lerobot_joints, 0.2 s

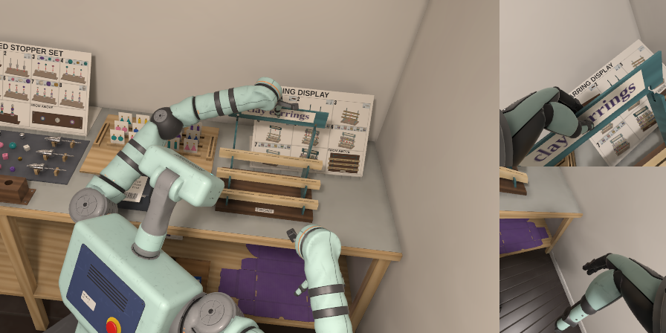R joints 134 121 -60 132 -126 148 -167, 358 -351 195, -23 13 -96, 84 -48 -26, 81, tips 13 -10 103, 18 89 104, 3 90 105. L joints 144 37 -82 52 102 -109 115, 745 84 292, 31 -6 -95, -78 -58 -22, 0, tips 13 -33 104, 18 -45 105, 4 -45 105. Torso joints 60. Base. Camera -275 -558 1089, 62 44 -65, 65 -75 11
{"right_j1.pos": 134.0, "right_j2.pos": 120.6, "right_j3.pos": -59.6, "right_j4.pos": 131.5, "right_j5.pos": -125.8, "right_j6.pos": 147.6, "right_j7.pos": -166.7, "right_grip.pos": 100, "right_thumb_x.pos": 12.6, "right_thumb_y.pos": -10.4, "right_thumb_z.pos": 103.3, "right_index_x.pos": 17.8, "right_index_y.pos": 89.0, "right_index_z.pos": 104.3, "right_middle_x.pos": 3.4, "right_middle_y.pos": 89.6, "right_middle_z.pos": 105.3, "left_j1.pos": 143.7, "left_j2.pos": 37.5, "left_j3.pos": -81.8, "left_j4.pos": 51.5, "left_j5.pos": 101.8, "left_j6.pos": -108.8, "left_j7.pos": 115.2, "left_grip.pos": 0, "left_thumb_x.pos": 13.1, "left_thumb_y.pos": -33.2, "left_thumb_z.pos": 104.2, "left_index_x.pos": 18.4, "left_index_y.pos": -45.0, "left_index_z.pos": 105.2, "left_middle_x.pos": 3.6, "left_middle_y.pos": -45.0, "left_middle_z.pos": 105.4, "t1.pos": 60.4, "forward.pos": 0.0, "left.pos": 0.0, "turn_left.pos": 0.0}

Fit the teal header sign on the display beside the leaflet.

{"right_j1.pos": 134.0, "right_j2.pos": 120.5, "right_j3.pos": -59.3, "right_j4.pos": 131.4, "right_j5.pos": -125.9, "right_j6.pos": 147.9, "right_j7.pos": -167.0, "right_grip.pos": 100, "right_thumb_x.pos": 12.6, "right_thumb_y.pos": -10.3, "right_thumb_z.pos": 103.3, "right_index_x.pos": 17.8, "right_index_y.pos": 89.0, "right_index_z.pos": 104.3, "right_middle_x.pos": 3.4, "right_middle_y.pos": 89.6, "right_middle_z.pos": 105.3, "left_j1.pos": 144.7, "left_j2.pos": 37.8, "left_j3.pos": -84.4, "left_j4.pos": 52.1, "left_j5.pos": 103.2, "left_j6.pos": -107.3, "left_j7.pos": 115.3, "left_grip.pos": 0, "left_thumb_x.pos": 14.4, "left_thumb_y.pos": -46.2, "left_thumb_z.pos": 99.3, "left_index_x.pos": 16.9, "left_index_y.pos": -37.7, "left_index_z.pos": 102.0, "left_middle_x.pos": 3.8, "left_middle_y.pos": -40.5, "left_middle_z.pos": 103.4, "t1.pos": 59.9, "forward.pos": -0.1, "left.pos": 0.0, "turn_left.pos": 0.0}
